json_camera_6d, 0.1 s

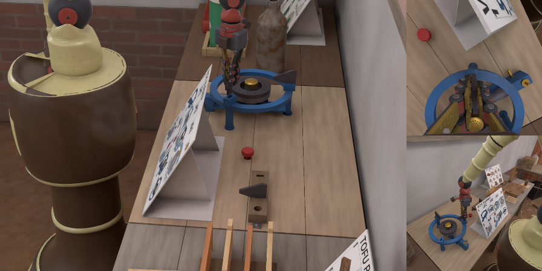R 85 -177 2008, 0 84 55, -81 -32 49, 7. Base. Camera 1130, -1 -84 -55
{"arm": {"position": [0.085, -0.177, 2.008], "rotation": [-0.590, 0.439, -0.678, -0.808, -0.324, 0.493], "gripper": 0.007}, "base": [0.000, 0.000, 0.000]}

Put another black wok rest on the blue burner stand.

{"arm": {"position": [0.085, -0.176, 2.007], "rotation": [-0.589, 0.439, -0.678, -0.808, -0.323, 0.493], "gripper": 0.000}, "base": [0.000, 0.000, 0.000]}
